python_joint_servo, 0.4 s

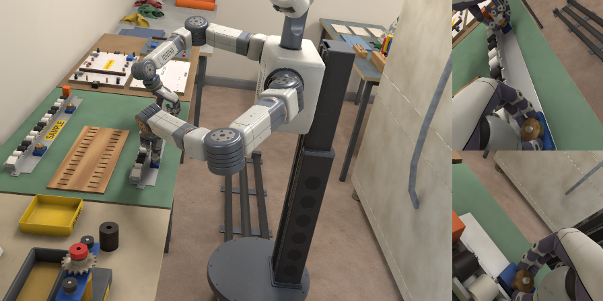R joints 93 27 -111 88 116 -100 -143, 461 -166 24, 0 0 -100, -94 -35 0, 22, tips 15 28 124, 24 64 126, 6 66 126, -10 40 66, -21 39 59. L joints 73 60 -86 110 104 -54 -45, 459 175 24, 0 0 -100, -8 100 0, 20, tips 15 -30 124, 24 -66 126, 6 -64 125, -10 -40 63, -21 -39 57. Torso joints 672. Base. Camera 301 1512 813, -5 -88 -48, -99 -1 12
right.servo_j([1.624, 0.478, -1.934, 1.530, 2.024, -1.751, -2.501])
right.gripper.move(0.022)
right.move_thumb(0.015, 0.028, 0.124)
right.move_index(0.024, 0.064, 0.126)
right.move_middle(0.006, 0.066, 0.126)
right.move_ring(-0.010, 0.040, 0.066)
right.move_little(-0.021, 0.039, 0.059)
left.servo_j([1.273, 1.055, -1.496, 1.924, 1.811, -0.947, -0.789])
left.gripper.move(0.020)
left.move_thumb(0.015, -0.030, 0.124)
left.move_index(0.024, -0.066, 0.126)
left.move_middle(0.006, -0.064, 0.125)
left.move_ring(-0.010, -0.040, 0.063)
left.move_little(-0.021, -0.039, 0.057)
torso.move(0.672)
base.move(0.000, 0.000, 0.000)

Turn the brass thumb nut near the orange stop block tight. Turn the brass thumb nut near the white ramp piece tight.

right.servo_j([1.601, 0.562, -1.914, 1.502, 2.156, -1.618, -2.212])
right.gripper.move(0.005)
right.move_thumb(0.019, 0.062, 0.110)
right.move_index(0.021, 0.044, 0.119)
right.move_middle(0.005, 0.047, 0.118)
right.move_ring(-0.010, 0.040, 0.061)
right.move_little(-0.020, 0.040, 0.055)
left.servo_j([1.283, 0.939, -1.485, 1.760, 1.989, -1.203, -1.257])
left.gripper.move(0.005)
left.move_thumb(0.019, -0.063, 0.110)
left.move_index(0.021, -0.045, 0.119)
left.move_middle(0.005, -0.049, 0.119)
left.move_ring(-0.010, -0.040, 0.058)
left.move_little(-0.021, -0.039, 0.053)
torso.move(0.676)
